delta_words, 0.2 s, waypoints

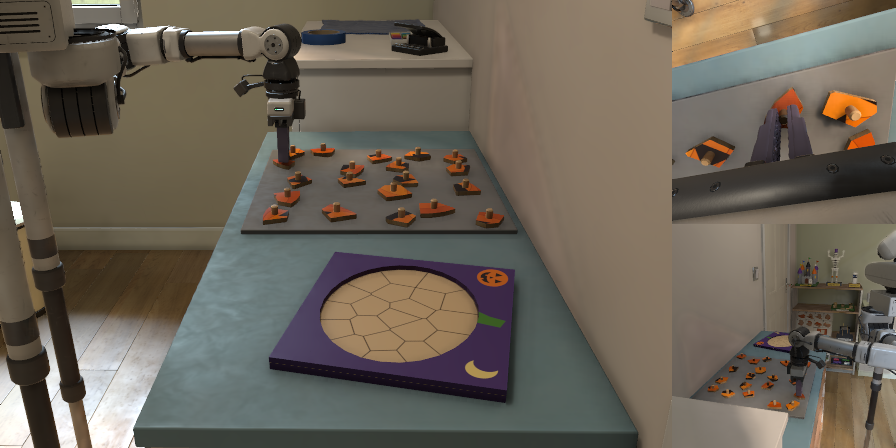R -112 416 1377, -1 100 -1, 3 1 100, 10. Base. Camera 1229, 0 38 92, 100 1 0

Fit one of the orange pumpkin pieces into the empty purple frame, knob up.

R right 3 up 22 near 9 tipaway 0 close 10 B499500500
